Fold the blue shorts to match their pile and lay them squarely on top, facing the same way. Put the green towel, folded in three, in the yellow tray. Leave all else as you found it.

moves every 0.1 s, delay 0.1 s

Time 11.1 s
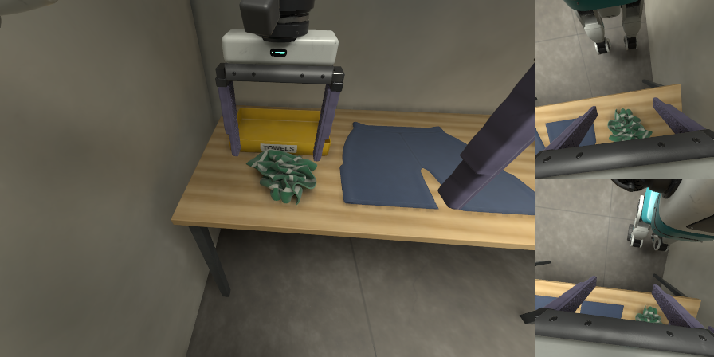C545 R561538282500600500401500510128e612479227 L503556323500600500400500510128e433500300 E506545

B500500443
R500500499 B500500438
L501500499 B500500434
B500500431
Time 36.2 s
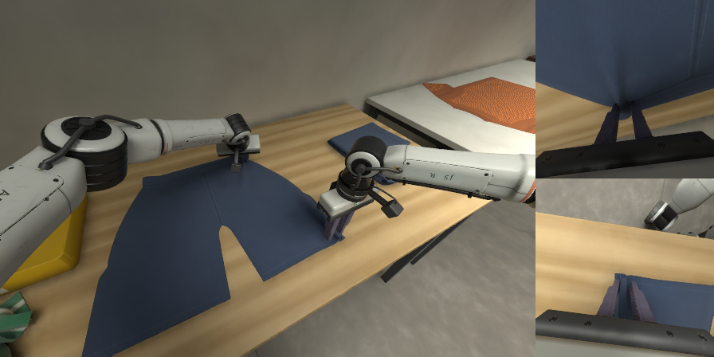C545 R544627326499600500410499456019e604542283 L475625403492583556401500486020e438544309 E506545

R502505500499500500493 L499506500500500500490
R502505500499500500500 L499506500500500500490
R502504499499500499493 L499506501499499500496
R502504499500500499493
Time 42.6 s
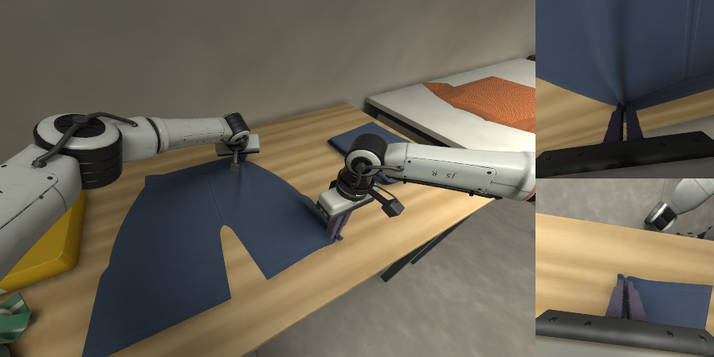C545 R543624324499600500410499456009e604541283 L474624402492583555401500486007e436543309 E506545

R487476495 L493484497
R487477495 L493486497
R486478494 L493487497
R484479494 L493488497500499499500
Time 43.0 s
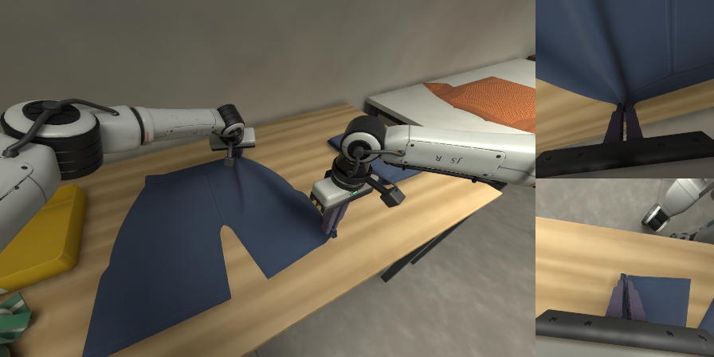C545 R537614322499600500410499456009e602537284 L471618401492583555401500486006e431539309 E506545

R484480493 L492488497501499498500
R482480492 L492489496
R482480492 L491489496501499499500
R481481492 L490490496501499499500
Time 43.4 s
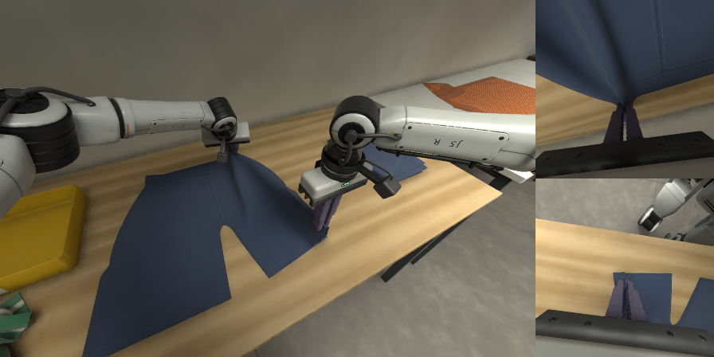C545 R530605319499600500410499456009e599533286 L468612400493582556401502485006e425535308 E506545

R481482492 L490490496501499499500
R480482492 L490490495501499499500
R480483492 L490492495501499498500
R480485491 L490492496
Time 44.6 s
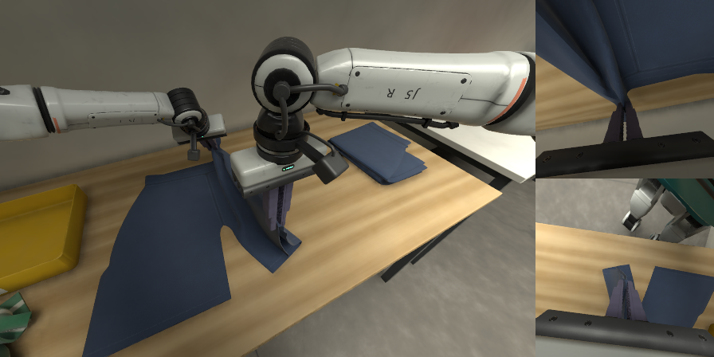C545 R502585307499600499410498456009e578521293 L454603393496580560402510481006e406528302 E506545

R476491489 L488497495500499498500
R477492489 L488498495500499498500
R481494491 L490499496
R486497493 L493499497
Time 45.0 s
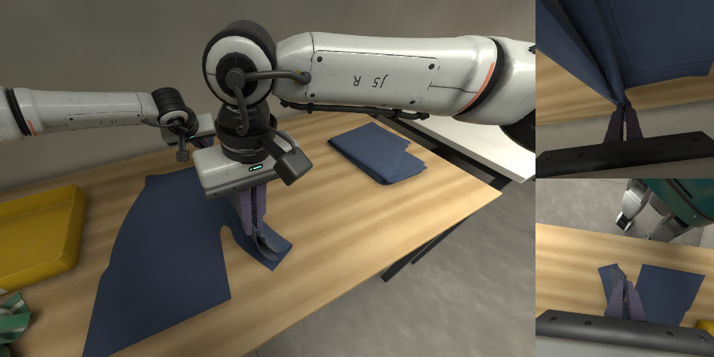C545 R492581302498600498410497457009e569519295 L448602391498580560403513480006e401528298 E506545

R493499497
R498499499
L500500500501499500500
hold
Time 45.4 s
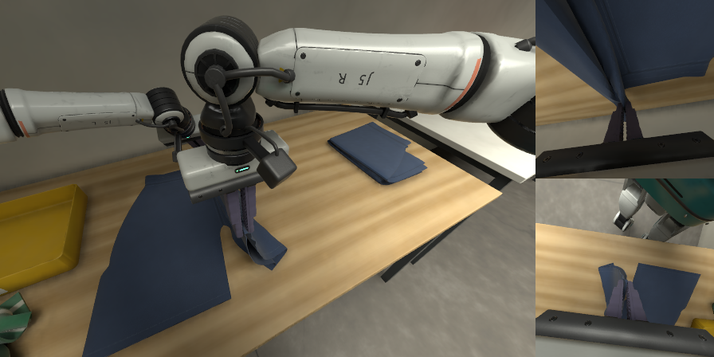C545 R489581301498600498410497457009e565518295 L447601391498580560403513480006e399527297 E506545

L500500500500500500500
hold
hold
L500500500
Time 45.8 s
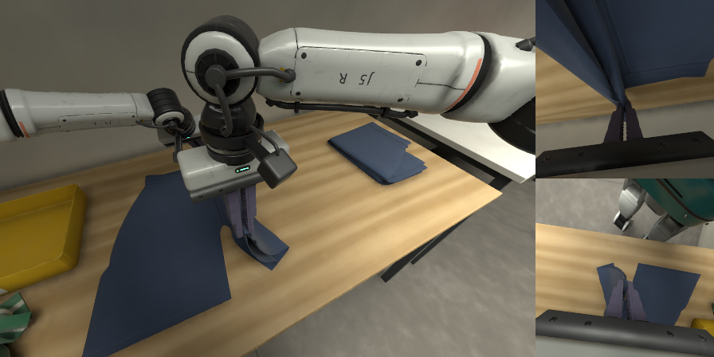C545 R489581301498600498410497457009e565518295 L447601391498580560403513479006e399528297 E506545

hold
hold
hold
L501500501
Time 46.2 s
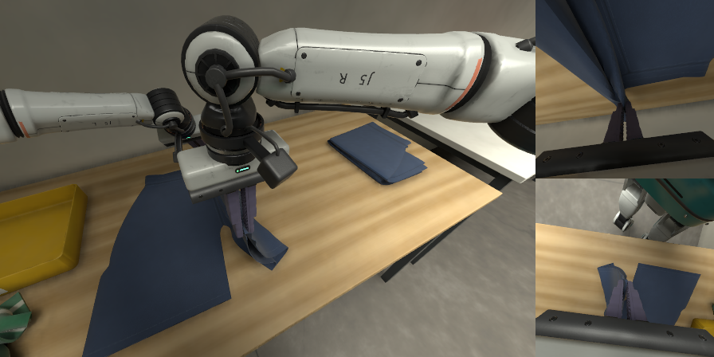C545 R489581301498600498410497457009e565518295 L447601391498580561403513479006e399528297 E506545

R501500500 B500500502
L502500501 B500500504
R501500500 L503500501500501500500 B500500506
R502500500500501500500 L505500501 B500500508
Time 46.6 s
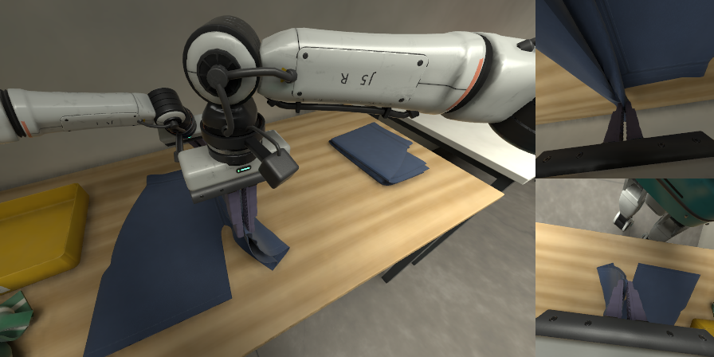C545 R489581301498600498410497457009e565518295 L448601391498580561403513479006e399528298 E506545

R504500500 L507500502500501500500 B500500510
R505500500500502500500 L509500503500502500500 B500500511
R506500501 L512500503 B500500512
R507500501500502500500 L514500503500502500500 B500500514
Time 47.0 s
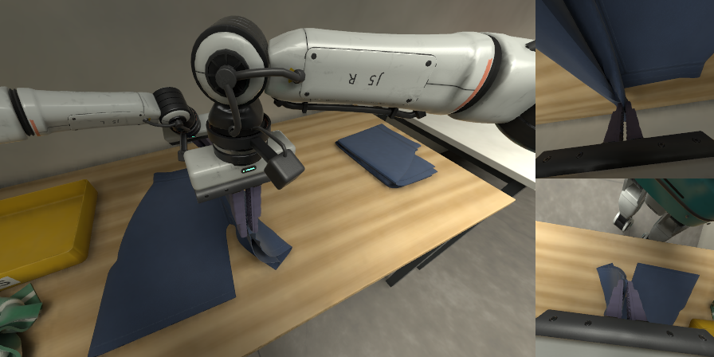C545 R491581301498600498409497459009e567518294 L451602392499580560403513482006e402528299 E506545

R508500500500503500500 L516499504500503500500 B500500516
R508500500500503500500 L516499504500503500500 B500500517
R509500500499503500500 L519500504501503500500 B500500518
R510500500499503500500 L521500505501503500500 B500500519
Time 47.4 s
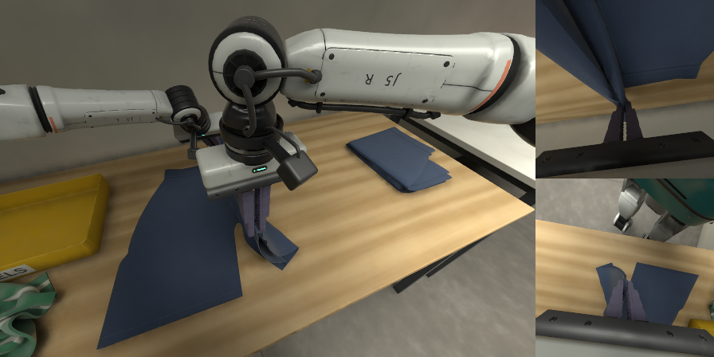C545 R494581301497600499408497462009e570518294 L458601393501580560402513485006e406528301 E506545

R511500500500503500500 L523500505500504500500 B500500520
R512500500500504500500 L523500504500504500500 B500500521
R512500500500504500500 L525500504500504500500 B500500522
R512500500500504499500 L526499504500504499500 B500500522
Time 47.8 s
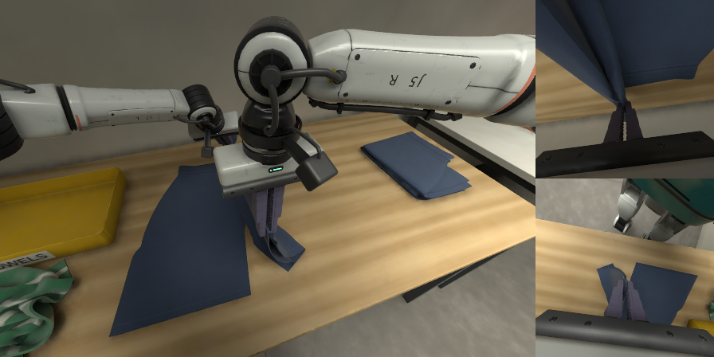C545 R500581301497600498405496468009e576519293 L469602396505580560401513491006e413529305 E506545

R513500499500504499500 L527499504500504499500 B500500523
R514499499500504500500 L528500503500504500500 B500500524
R514499499500505500500 L529500503501505500500e522498506 B500500524
R514500499500505500500 L530500502501505500500e521500505 B500500524
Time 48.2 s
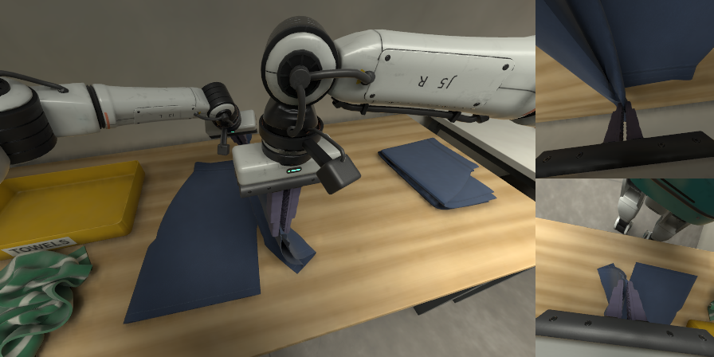C545 R505581301497600499404497474009e582519291 L481602397509580560401513498006e421530307 E506545

R514500498500505500500 L530500502500505500500 B500500524
R514500498499504500500 L531500501500505500500 B500500523
R515500498499504500500 L531500501500504500500 B500500523
R515500497500505500500 L530499501500504500500 B500500523
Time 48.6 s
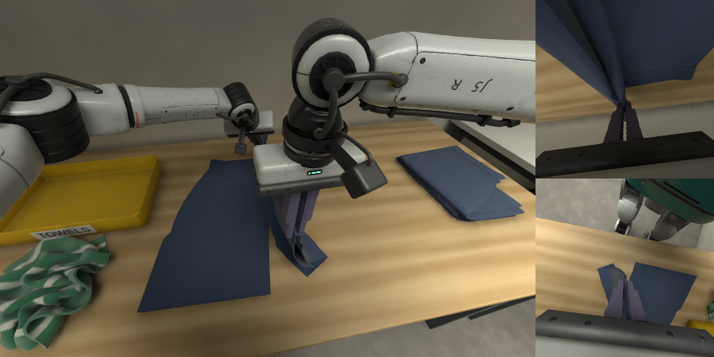C545 R512581300497600498402497481009e588519289 L495602398514580559401513505006e431531309 E506545

R514500497500505499500e513495493 L529500500501505500500 B500500523
R513500497500504499500e513496493 L529500499501505500500 B500500522
R513499497500504500500 L528500499500504500500 B500500521
R513499497500505500500 L528499498500504500500 B500500520
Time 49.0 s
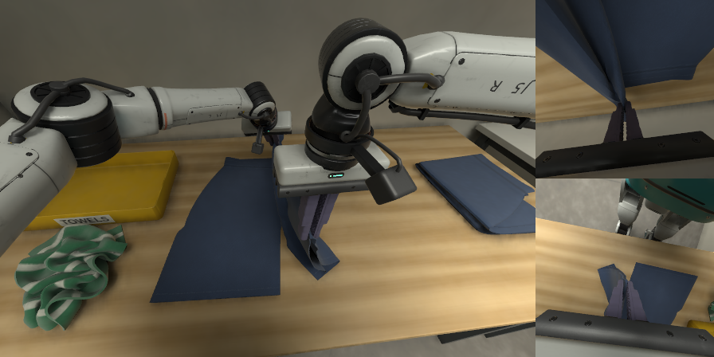C545 R518581299497600499401497488009e594518286 L508602398518580558402513512006e441533310 E506545

R512500497500504500500 L527499498500504500500 B500500518
R511500497500504500500 L526500498500504499500 B500500517
R511500496500504500500 L524500498501504500500 B500500517
R511500497500503500500 L522500497501504500500 B500500516
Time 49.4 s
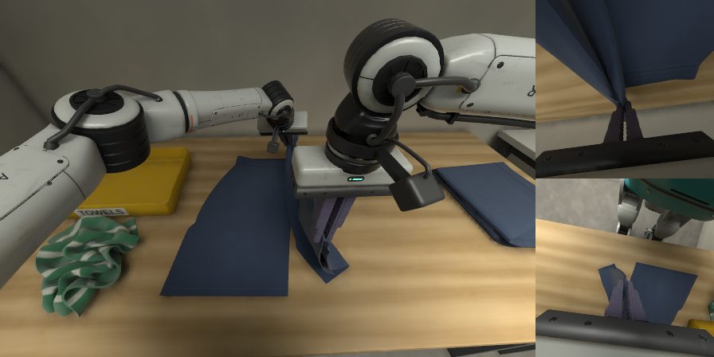C545 R523581298497600499400497494009e598518284 L518602397521580557402513517006e449535309 E506545

R509500497500503500500 L520499497500503500500 B500500513
R509500497499503500500 L519500497500503500500 B500500512
R508500497500503500500 L518500497500503500500 B500500511
R507500497500502500500 L515500498500502500500 B500500509
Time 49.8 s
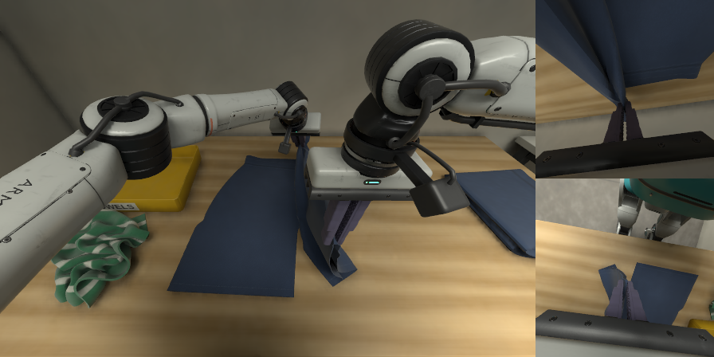C545 R527581296497600499400497499009e603519281 L528602395524580555404513523006e457537307 E506545

R506499497500502499500 L513500498500502500500 B500500507
R506499498500502500500 L512500498 B500500505
R504500499500502500500 L510500498501501500500 B500500503
R503500499 L507500499501501500500
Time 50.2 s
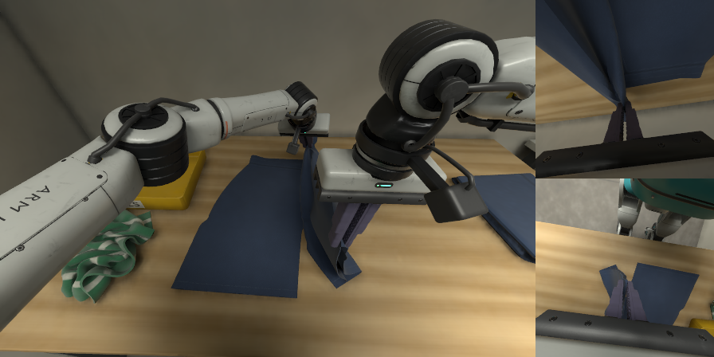C545 R530581295497600499400497502009e605519280 L534602394526580555404513525006e463538305 E506545

R502500498 L505500499500501500500
R502500499 L504499499
hold
hold
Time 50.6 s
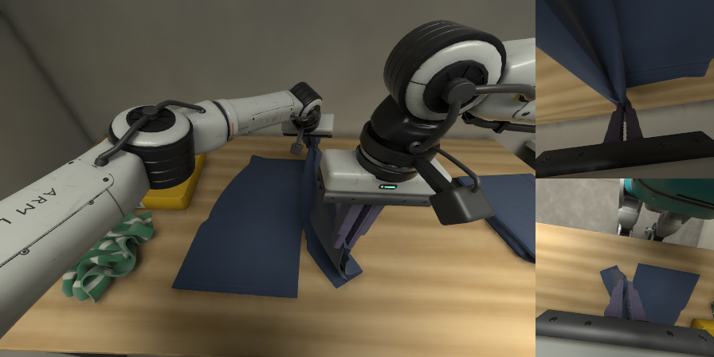C545 R531581295497600499400497503009e606519279 L536601394526580555405513527006e465538305 E506545

hold
hold
hold
R494501500 L498500500
R488502500500500501500 L495500500500500499500
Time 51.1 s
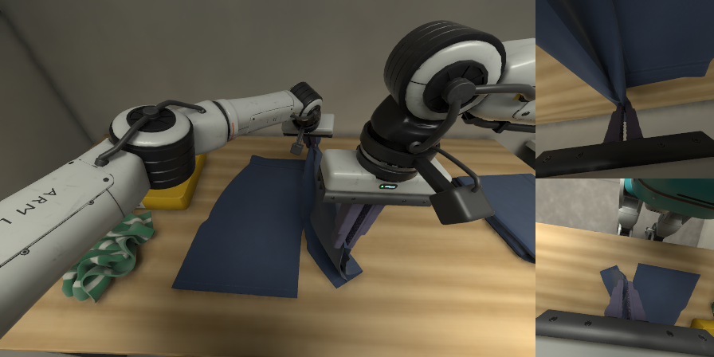C545 R531581295497600499400497503009e606519279 L536601394526580555405513527006e465538305 E506545

R481503501 L491500501500499498500
R476504501500500501500 L488501502500499497500
R475505501501500502500 L488501502500500497500
R475506501 L489501501500500497500
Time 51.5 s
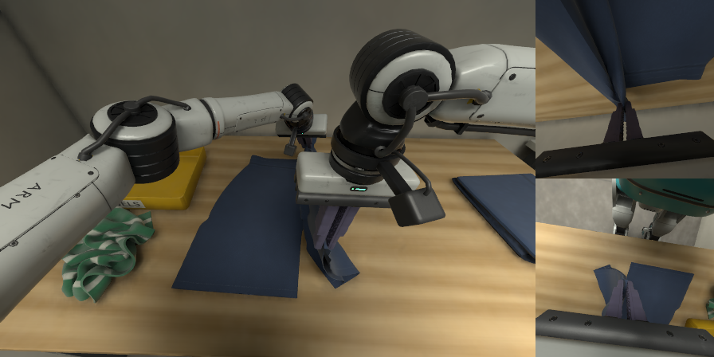C545 R522582295496600499400496503009e600519283 L532602394528579555405516526006e459538306 E506545

R476506501500500502500 L490502500
R475507501500500502500 L489502501499499498500
R476508501500500502500 L489502502499499497500
R476508502501500502500 L489503501500500497500
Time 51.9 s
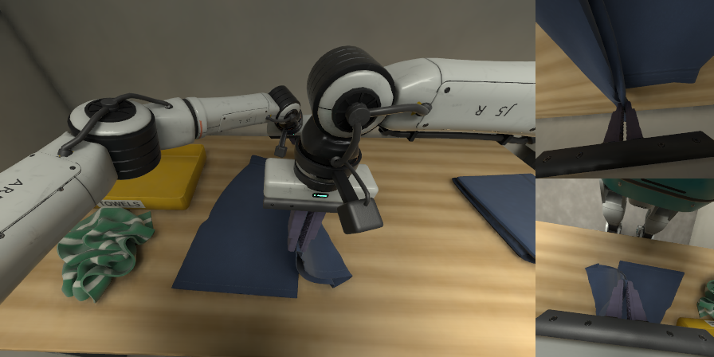C545 R511586296493600500400493503009e591520288 L527602395531578555405520525006e452538308 E506545

R477508501501500502500e482500507 L490504501500500497500
R478509501500500502500 L490503502500499497500
R478509501500500502500 L490503502500499498500
R478509501500500502500 L490504501500500498500
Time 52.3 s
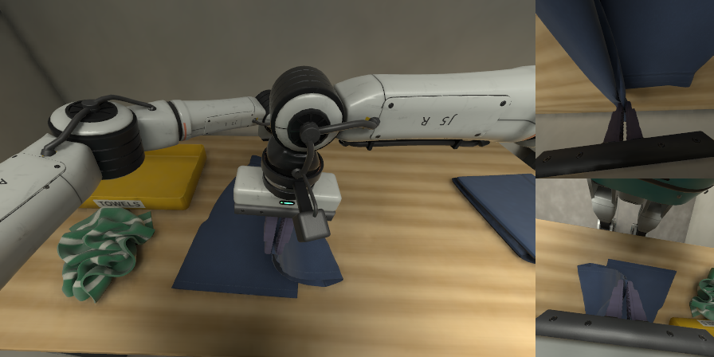C545 R501590296491600500400491503009e583522292 L523604395533576555406524524006e446538309 E506545

R478509501 L490504501500499498500
R479510501501500502500 L491504501499499498500
R480512501 L491505501499499498500
R480512501 L491506502500499498500
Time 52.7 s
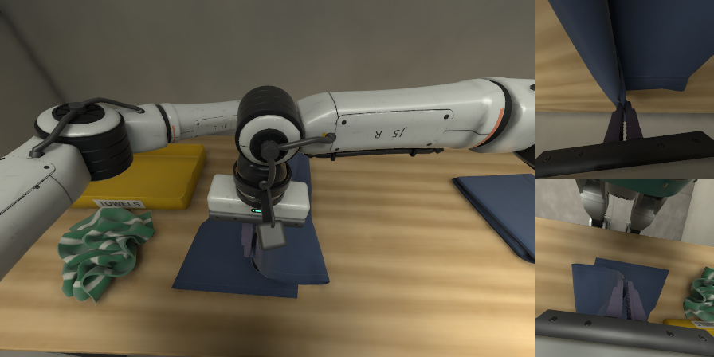C545 R492594297489599500401489503009e575524295 L518606396535576555406527523006e441539309 E506545

R480513501500500501500 L491506502500499498500
R480514501500500502500 L491506502500499498500
R481515500 L491506502500499498500
R481515500 L491508501499499498500
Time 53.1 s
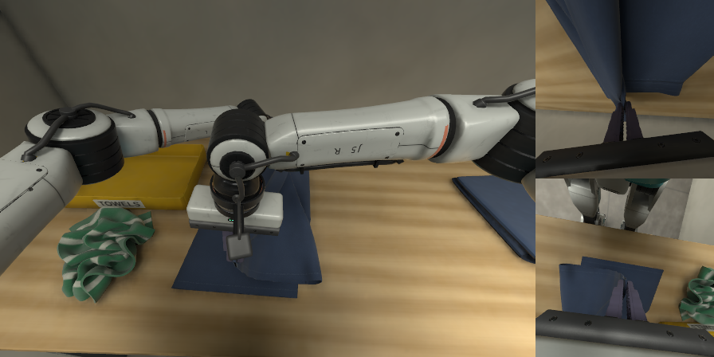C545 R483600297487599500401487504008e567528296 L514609397537575555407530522006e437541309 E506545

R481516501500500502500 L491508502499499498500
R481516501 L492508502500499498500
R482517500 L492509502500499498500
R481518500500499501500 L491510502500498498500
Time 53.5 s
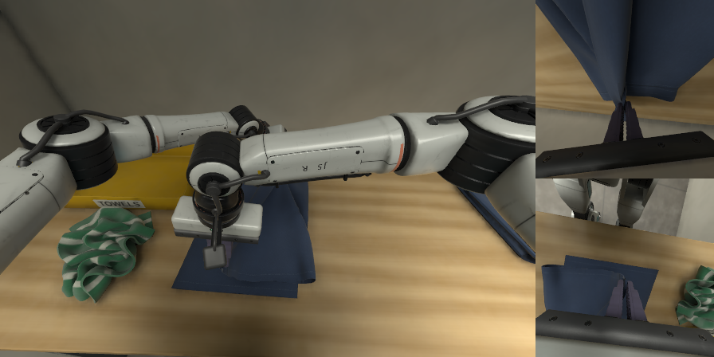C545 R475606298486599500401486504008e560532297 L511612397538574555408532520006e433543309 E506545

R482519500501499502500 L492509503500498498500
R483519500 L493510502500499498500
R483519500500500502500 L493510502500499498500
R483519499 L493510502
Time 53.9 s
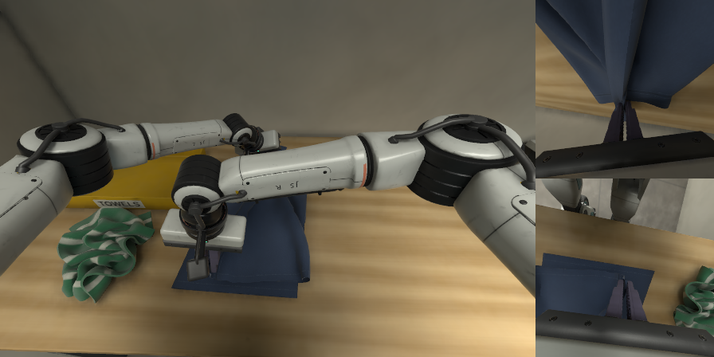C545 R467616299485599501401485503008e552537297 L507617397539574555408535518006e431546308 E506545

R486516499 L494508503500499499500
R490512498 L496505503500499499500
R494506497 L499502502
hold
